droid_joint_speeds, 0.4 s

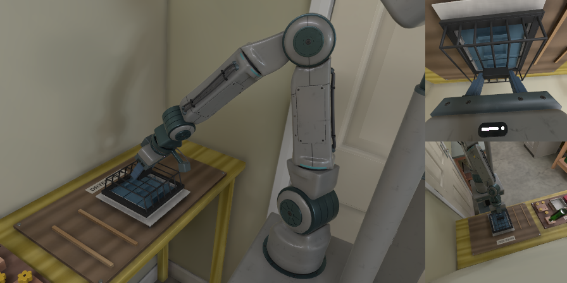R joints 26 8 38 132 -52 16 61, 516 51 108, 54 -3 -84, 5 100 -1, 55. Torso joints 515. Camera -6 673 646, 39 -79 -48, -87 -48 8

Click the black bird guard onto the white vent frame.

[0.09, -0.05, 0.08, -0.02, 0.21, 0.03, -0.21, 0.60, 0.003]
